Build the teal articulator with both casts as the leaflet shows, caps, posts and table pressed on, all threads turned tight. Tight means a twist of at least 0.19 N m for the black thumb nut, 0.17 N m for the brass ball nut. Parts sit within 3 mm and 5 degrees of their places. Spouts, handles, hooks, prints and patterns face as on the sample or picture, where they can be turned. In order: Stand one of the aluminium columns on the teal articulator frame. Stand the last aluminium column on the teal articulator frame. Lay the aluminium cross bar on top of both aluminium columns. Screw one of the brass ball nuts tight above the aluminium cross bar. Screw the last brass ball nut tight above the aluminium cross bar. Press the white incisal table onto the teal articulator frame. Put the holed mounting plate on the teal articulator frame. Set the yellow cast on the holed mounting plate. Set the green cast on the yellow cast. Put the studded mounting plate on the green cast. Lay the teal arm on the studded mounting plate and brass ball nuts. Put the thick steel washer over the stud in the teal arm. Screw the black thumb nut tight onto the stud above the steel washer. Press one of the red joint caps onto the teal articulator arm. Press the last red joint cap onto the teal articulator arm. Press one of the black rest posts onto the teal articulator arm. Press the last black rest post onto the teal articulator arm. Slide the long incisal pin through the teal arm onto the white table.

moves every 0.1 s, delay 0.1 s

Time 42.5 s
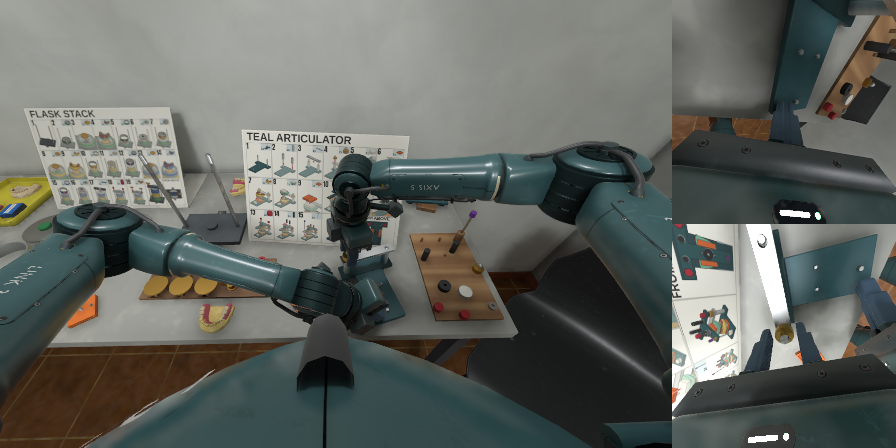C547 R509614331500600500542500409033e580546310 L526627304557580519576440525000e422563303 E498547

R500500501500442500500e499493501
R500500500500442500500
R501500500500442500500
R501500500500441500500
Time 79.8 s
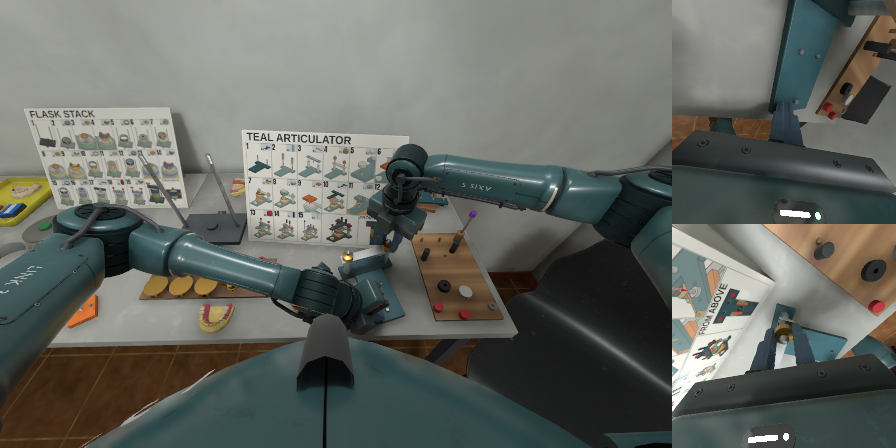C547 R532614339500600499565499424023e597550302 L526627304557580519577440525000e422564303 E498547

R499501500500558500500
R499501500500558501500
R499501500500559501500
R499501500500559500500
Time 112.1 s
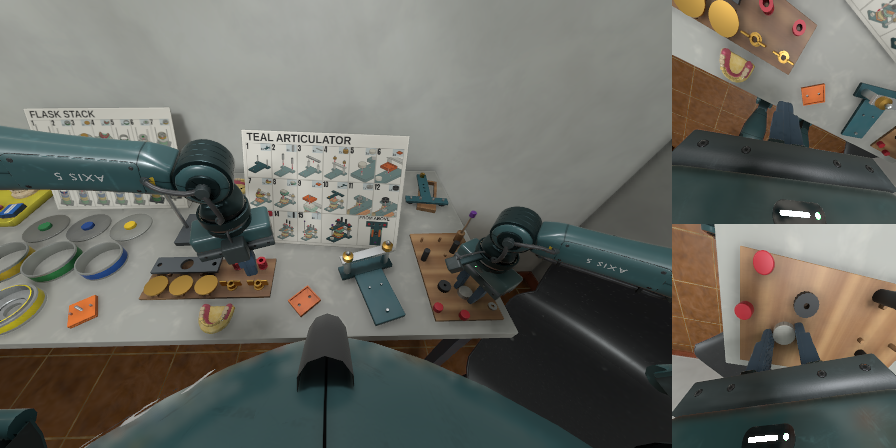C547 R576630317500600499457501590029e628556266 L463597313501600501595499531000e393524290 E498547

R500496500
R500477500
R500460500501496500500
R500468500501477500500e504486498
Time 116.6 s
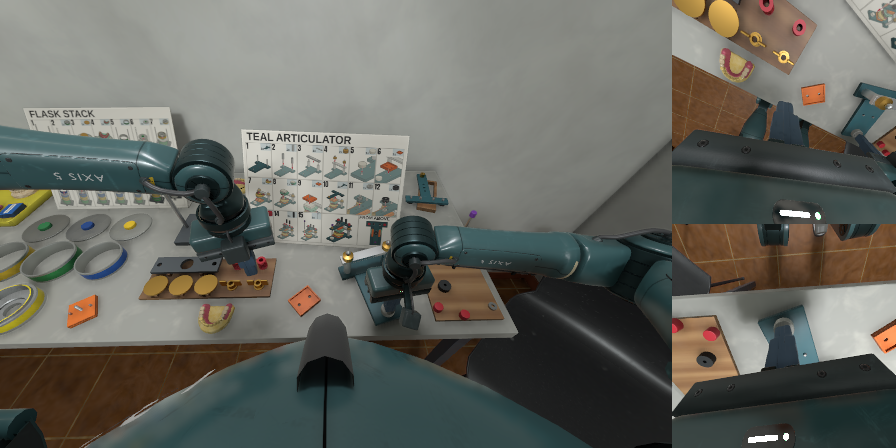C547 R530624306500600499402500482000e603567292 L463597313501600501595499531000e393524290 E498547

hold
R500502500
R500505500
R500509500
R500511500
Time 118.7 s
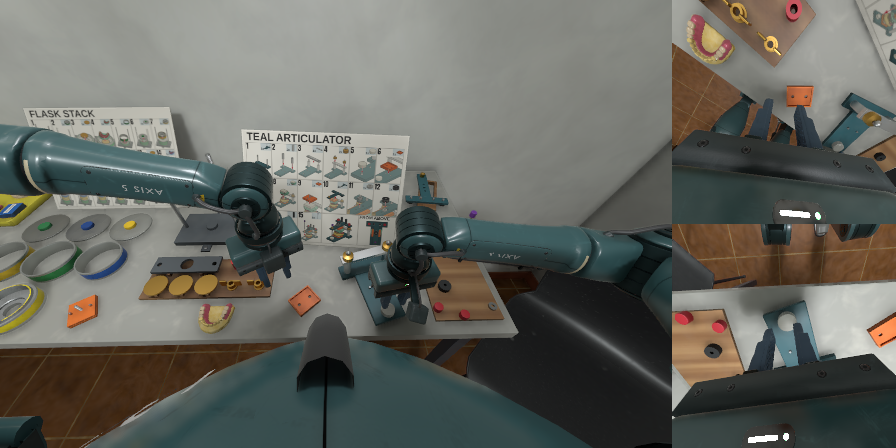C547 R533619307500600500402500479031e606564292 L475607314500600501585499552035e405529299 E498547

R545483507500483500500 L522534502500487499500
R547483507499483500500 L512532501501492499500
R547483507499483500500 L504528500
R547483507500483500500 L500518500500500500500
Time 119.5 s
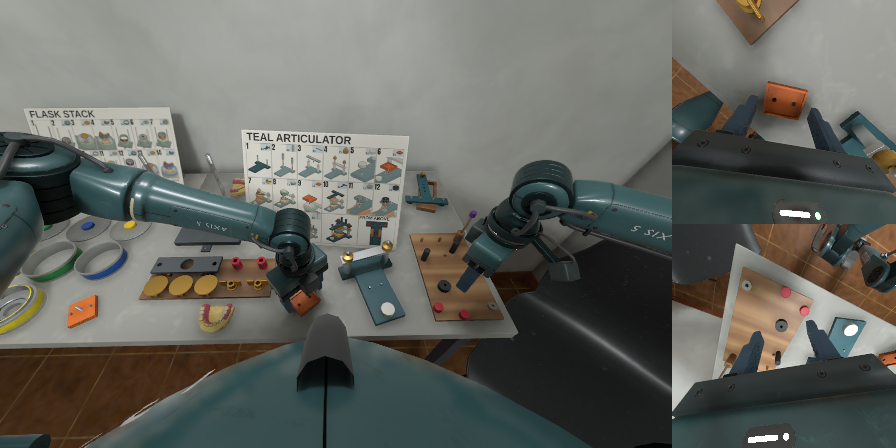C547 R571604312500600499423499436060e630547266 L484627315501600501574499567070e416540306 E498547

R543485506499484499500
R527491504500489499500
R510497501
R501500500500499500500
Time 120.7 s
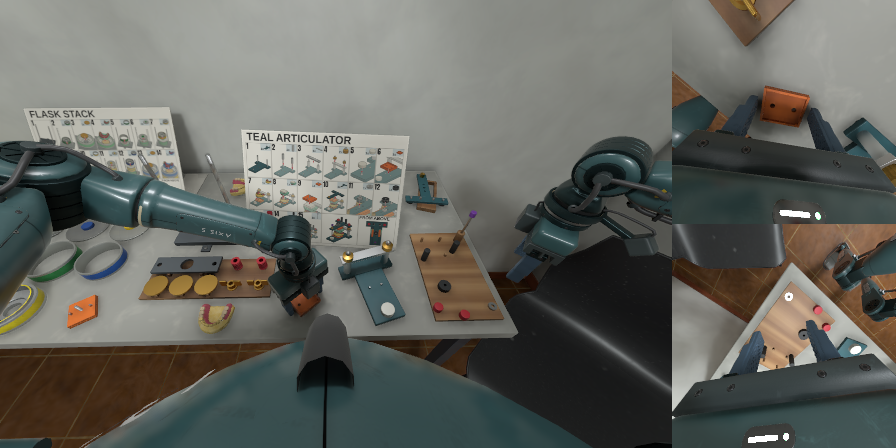C547 R588598314500600499439499421060e633542255 L484631315501600501574499567070e417543306 E498547

hold
L500500499500500500460
L500500499500500500460
L500500500500500500460
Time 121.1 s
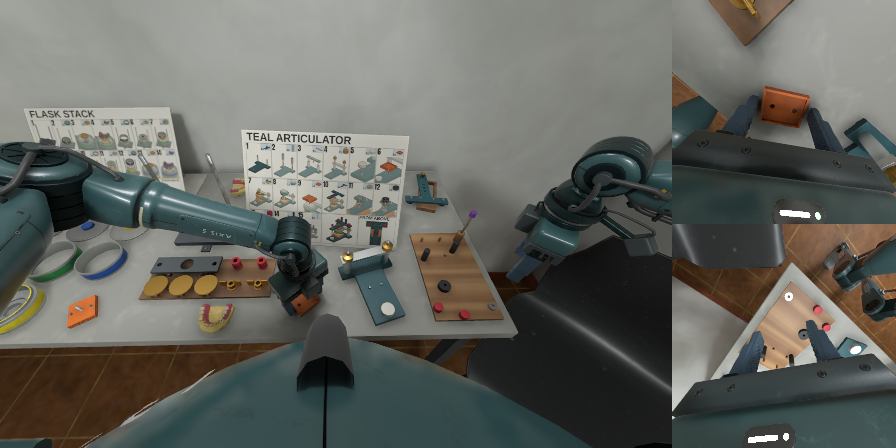C547 R588598314500600499439499421060e633542255 L485631315501600501574499567065e417543306 E498547

L500500500500500500460
L500500500500500500490
L500500500500500500490
L500497500500500500490
L500480500
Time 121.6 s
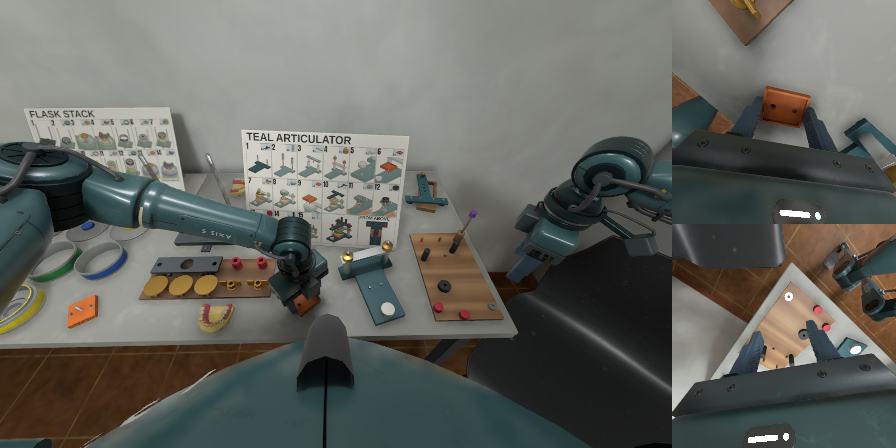C547 R588598314500600499439499421060e633542255 L485631315501600501574499567056e417543306 E498547

L502463500
L513464496500503500500
L526477491500507500500
L539490491500511500500e534496511
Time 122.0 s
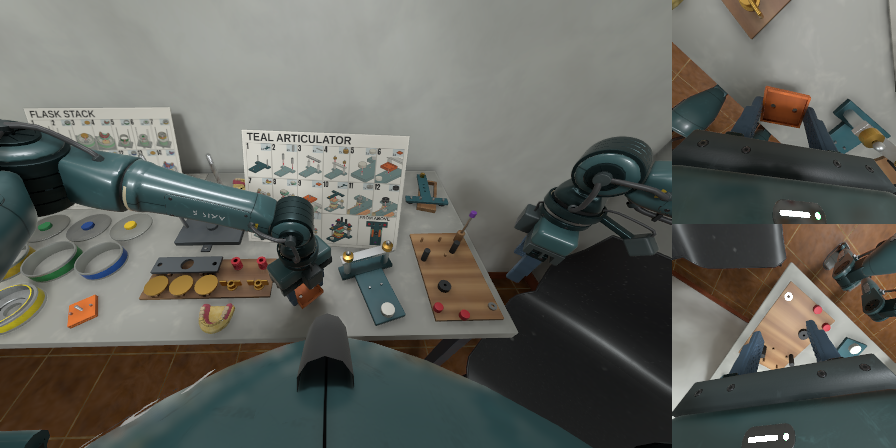C547 R588598314500600499439499421060e634542255 L488619314501600501576499565056e416537306 E498547

L547497494500513500500e544501512
L549500500500514500500e547504510
L548501507500515500500e546506506
L547500516500515499500
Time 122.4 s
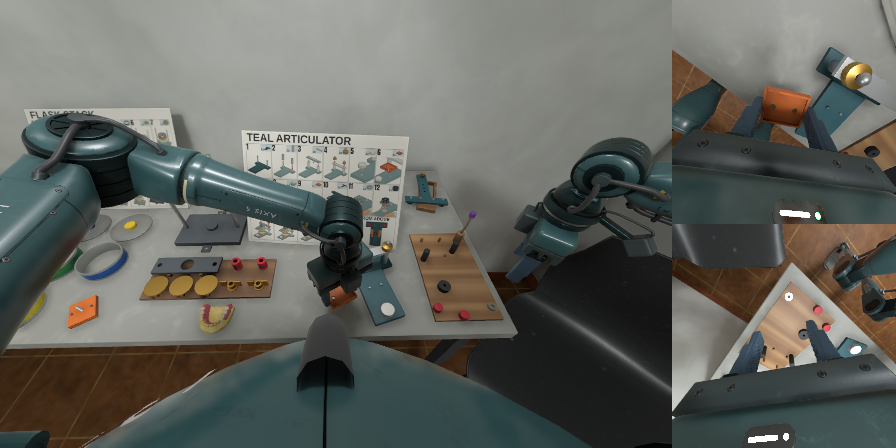C547 R588598314500600499439499421060e633542255 L507618312501600501587499550056e433537310 E498547

L543501522500513499500
L535504522500511499500
L525509520501508500500
L513516512501504500500
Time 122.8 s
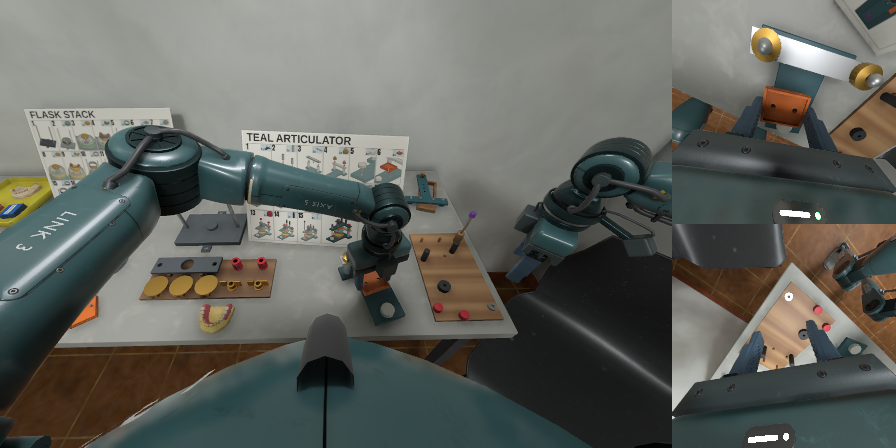C547 R588598314500600499439499421060e633542255 L524619320501600500594499533056e450541310 E498547

L504520505
L500514500
hold
L499500500
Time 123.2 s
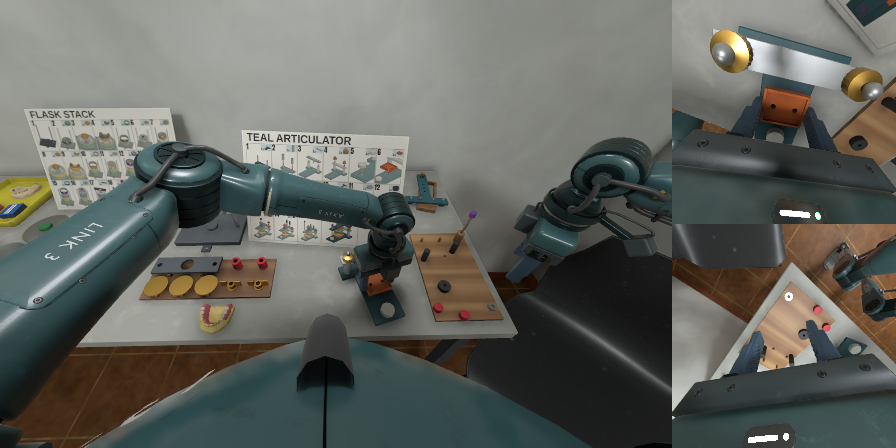C547 R588598314500600499439499421060e633542255 L526625322501600501595499531056e455545310 E498547

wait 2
L500500500
L500501500
L500503499
L500505499
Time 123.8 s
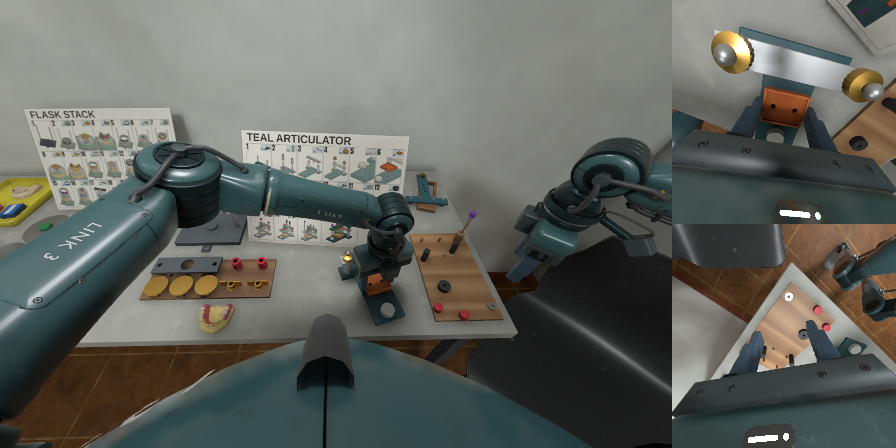C547 R588598314500600499439499421060e633542255 L526625322501600501595499531056e455546310 E498547

L500506499
L500506500
L500505500
L500504500
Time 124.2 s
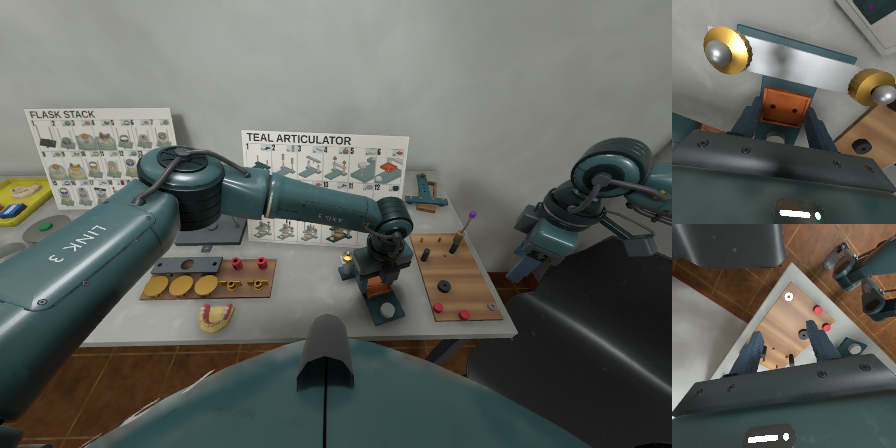C547 R588598314500600499439499421060e633542255 L526627322501600501595499531056e455547309 E498547

hold
hold
L500502500500500500510
hold
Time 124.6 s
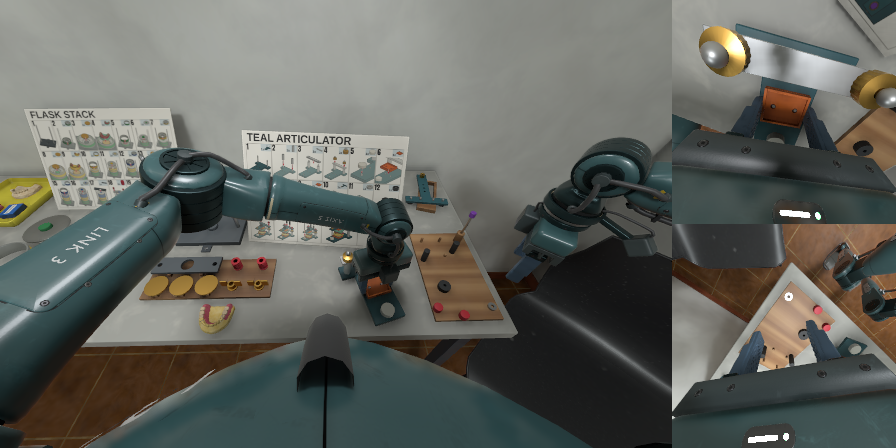C547 R588598314500600499439499421060e633542255 L526628322501600500595499531056e455547309 E498547

hold
hold
L501488500
L501469500
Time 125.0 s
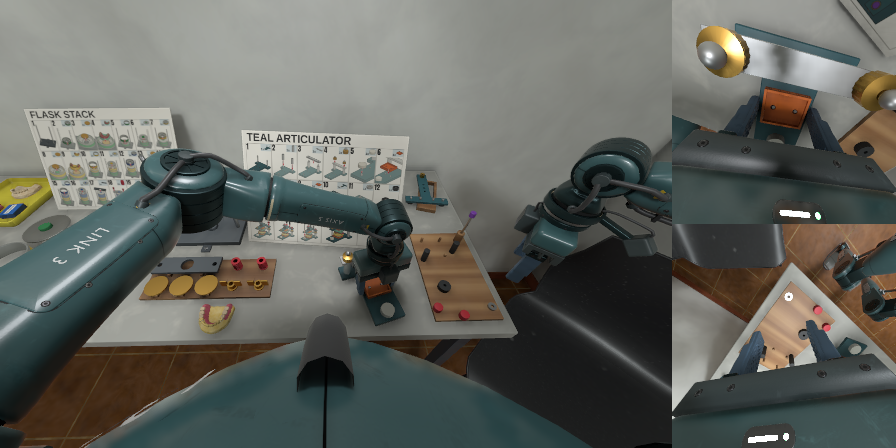C547 R588598314500600499439499421060e633542255 L526628322501600500595499531066e455548309 E498547

L498455501
L493452501500499500500
L485457500500498500500
L475461500500496500500
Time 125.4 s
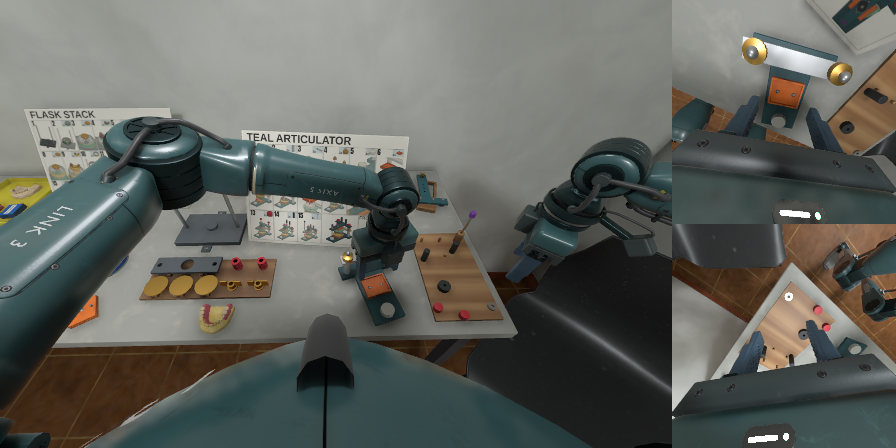C547 R588598314500600499439499421060e633542255 L524610322501600501595499532066e452539310 E498547

L466464501500495500500
L460466501499494500500
L456468501499493501500
L455468501500493501500
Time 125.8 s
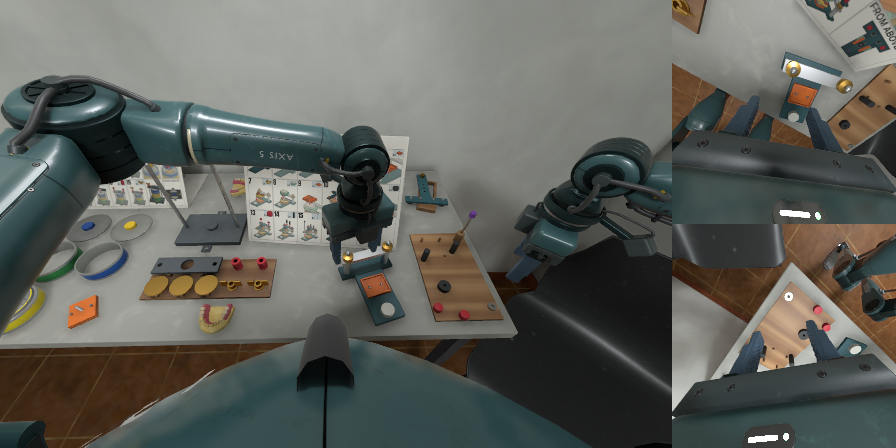C547 R588598314500600499439499421060e633542255 L509595322501600501592499539066e437529310 E498547

L454468501500493500500e456479486
L455469501499493500500
L455468501499493500500
L455468501500493501500
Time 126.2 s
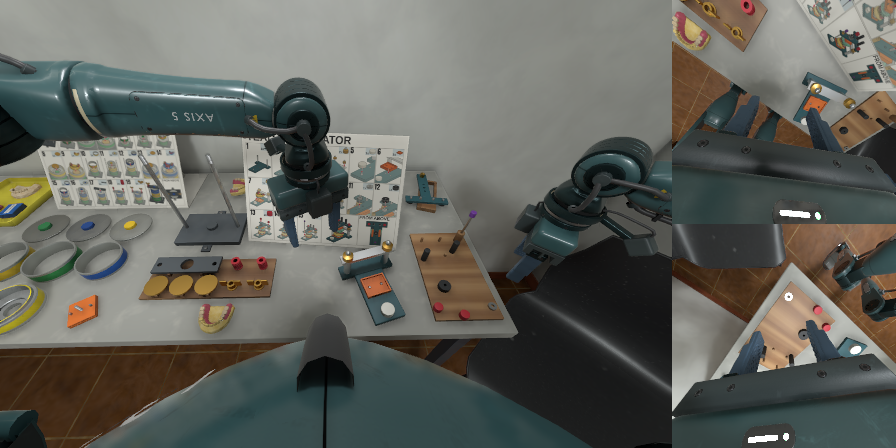C547 R588598314500600499439499421060e633542255 L490582323501600501588498548066e419521305 E498547

L455468501500493501500
L455469501499493501500
L455469501499493500500
L455469501500493500500e469491473
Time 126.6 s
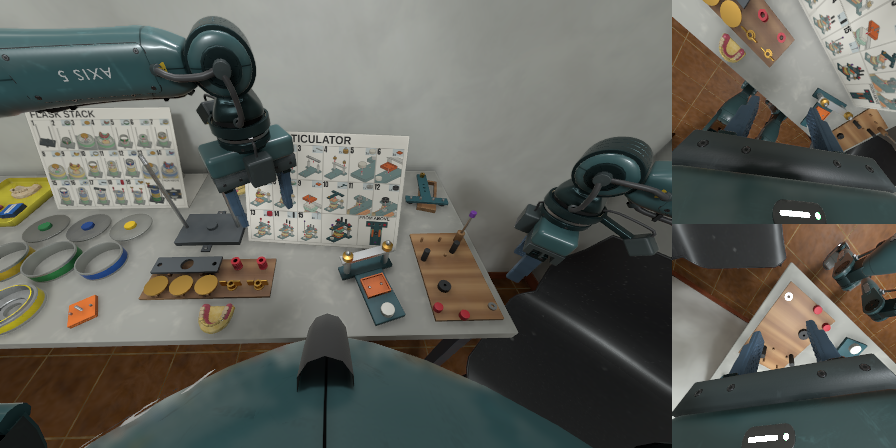C547 R588598314500600499439499421060e633542255 L471568323501600500582499557066e403516295 E498547

L465476501500495500500
L483488500
hold
L501500500500500501500
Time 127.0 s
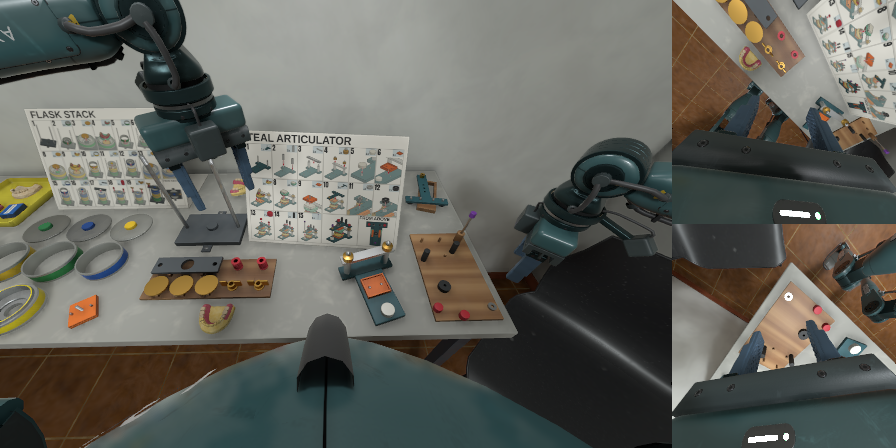C547 R588598314500600499439499421060e634542255 L459560323501600501579498562066e393514287 E498547

hold
L500500500 B501501496
B503503486
B507505472
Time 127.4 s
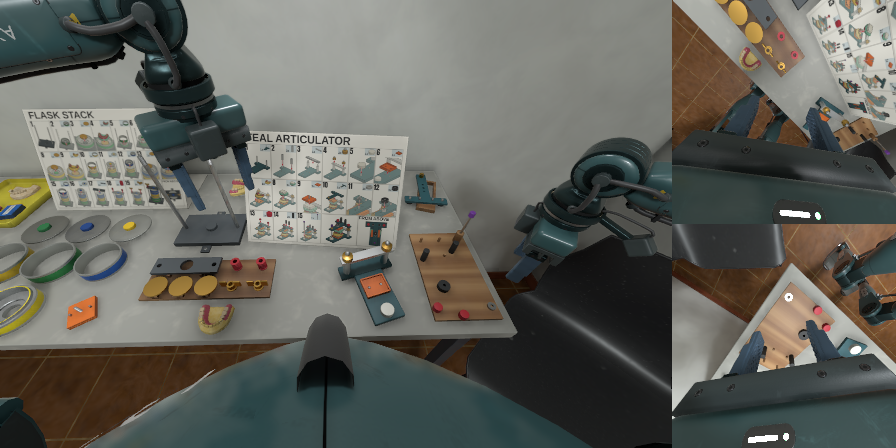C547 R588598314500600499439499421060e633542256 L460560323501600501579499562066e393514287 E498547

B511508457
B515511444
B517513435
B519514428
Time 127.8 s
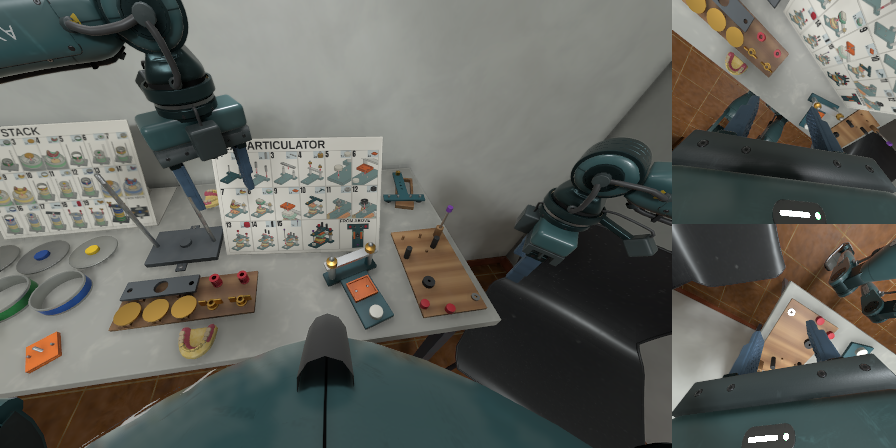C547 R588598314500600499439499421060e633542258 L460560323501600501579499562066e392514284 E498547

B519514425
B520514424
B519513428
B517512434
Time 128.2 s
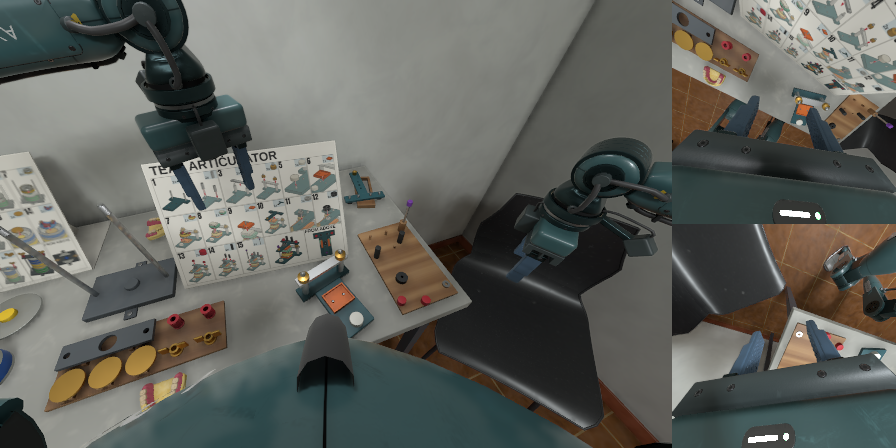C547 R588598314500600499439499421060e633542258 L460560323501600501579499562066e392514283 E498547

B514510444
B511508456
B508506470
B504503485
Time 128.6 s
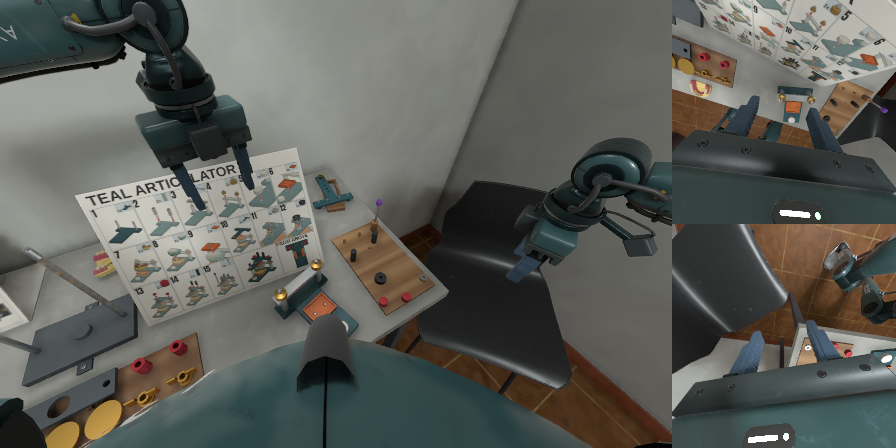C547 R588598314500600499439499421060e633542256 L460560323501600501579499562066e393514285 E498547

hold
hold
hold
hold
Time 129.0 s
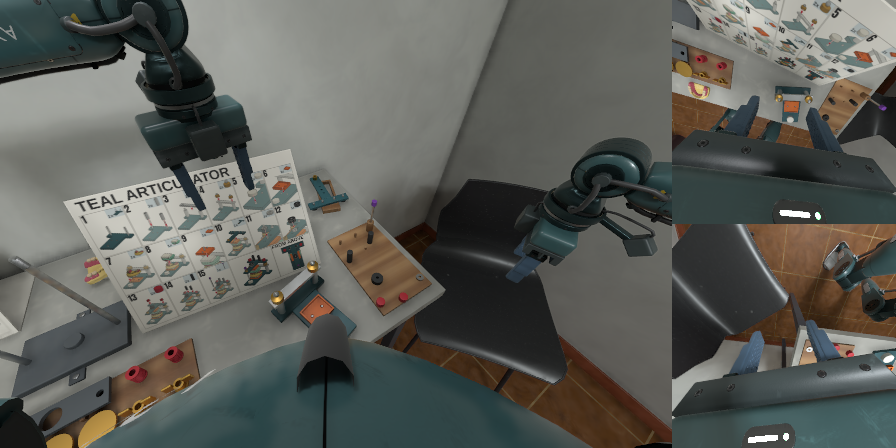C547 R588598314500600499439499421060e633542255 L460560323501600501579499562066e393514287 E498547

hold
E512499
E537496
E567492
E585490
